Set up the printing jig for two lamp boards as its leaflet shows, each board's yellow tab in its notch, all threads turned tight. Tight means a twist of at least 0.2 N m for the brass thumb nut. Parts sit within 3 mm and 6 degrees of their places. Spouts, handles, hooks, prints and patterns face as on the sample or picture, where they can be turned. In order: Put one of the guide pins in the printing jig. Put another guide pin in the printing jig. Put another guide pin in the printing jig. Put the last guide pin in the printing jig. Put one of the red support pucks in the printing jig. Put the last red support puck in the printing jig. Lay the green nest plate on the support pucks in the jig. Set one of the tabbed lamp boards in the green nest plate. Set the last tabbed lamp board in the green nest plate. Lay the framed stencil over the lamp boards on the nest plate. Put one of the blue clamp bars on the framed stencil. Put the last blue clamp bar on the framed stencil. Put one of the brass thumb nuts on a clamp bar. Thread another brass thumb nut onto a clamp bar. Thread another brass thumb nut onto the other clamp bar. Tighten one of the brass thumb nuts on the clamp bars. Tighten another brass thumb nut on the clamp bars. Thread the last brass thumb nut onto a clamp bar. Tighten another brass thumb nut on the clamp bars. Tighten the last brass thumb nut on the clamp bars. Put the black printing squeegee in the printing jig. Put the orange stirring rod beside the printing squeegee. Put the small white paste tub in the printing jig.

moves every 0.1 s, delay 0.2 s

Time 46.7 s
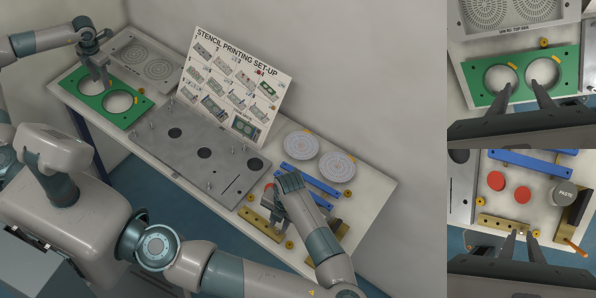C556 R544826391500600500584501446027e566748309 L383816538500600500579500438056e310746494

hold
hold
L499499499
R499499500500500500472
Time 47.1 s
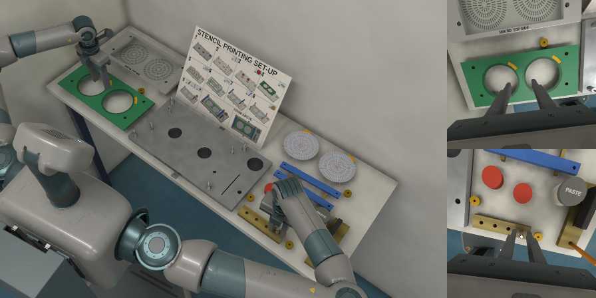C556 R544829391500600500584501446027e566749309 L383817538500600500579500438056e310746495

hold
hold
hold
hold
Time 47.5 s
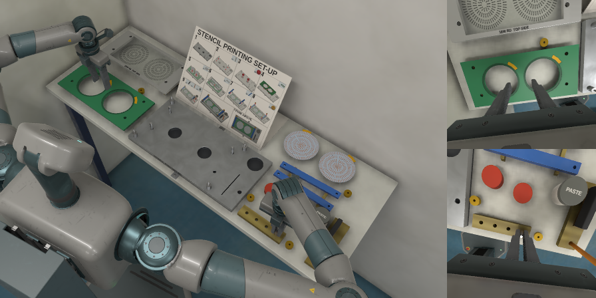C556 R544829391500600500584500446008e566749310 L383817538500600500579500438056e310746494

hold
R500494499
R499487499
R499474500
R497464502
R492459508
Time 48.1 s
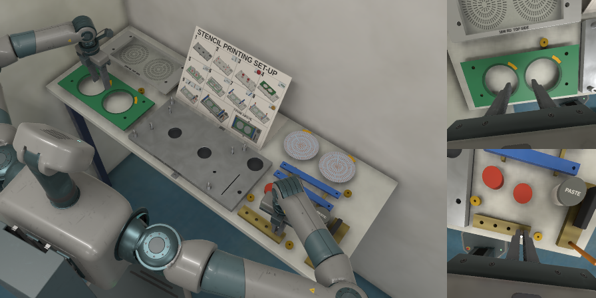C556 R544826391500600500584501446008e566748309 L383817538500600500579500438056e310746494

R484460516e507483526
R473470529500499500500e511476546
R464480541500498500500
R455490550500498500500
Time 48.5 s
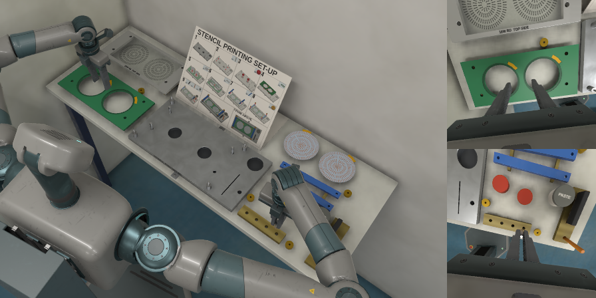C556 R541814395500600501584501446008e568744315 L383816538500600500579500438056e310746494

R450495555500498500500
R447498558500497500500e502476595
R447499558e496478593
R447499558501497501500e487481593
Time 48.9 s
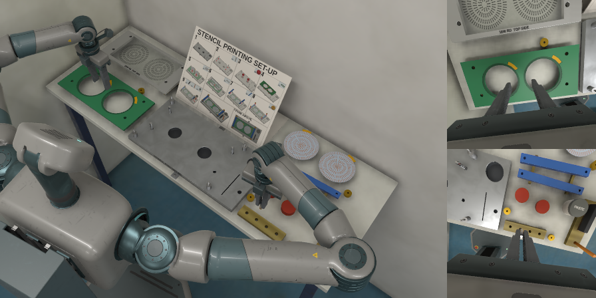C556 R524811414501600500585499448008e571735343 L383817538500600500579500438056e310746494

R447501558e482486589
R448506557501498501500e477492586
R451512555501498500500e474499581
R457521548501498500500e475509570
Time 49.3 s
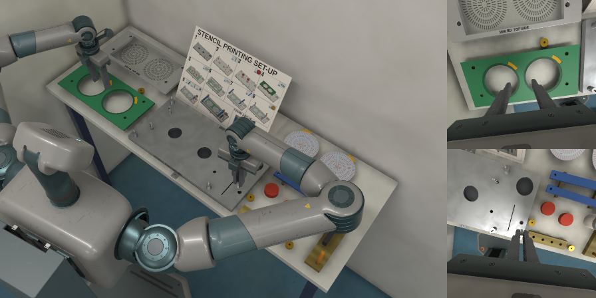C556 R507811433500600500587499450008e566729374 L383817538500600500579500438056e310746494

R466527538e478513555
R478526524501499501500
R488520513
R495511505
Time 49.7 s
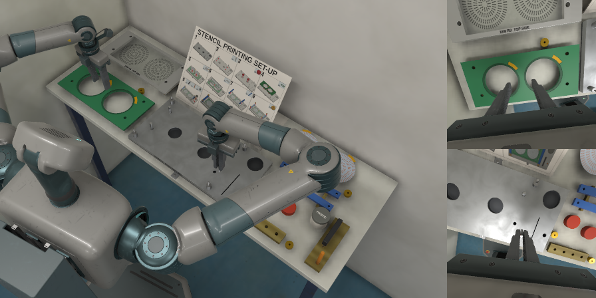C556 R494819447501600499588499452008e557732395 L382817539500600500579500438056e309746494

R499505501
hold
hold
hold
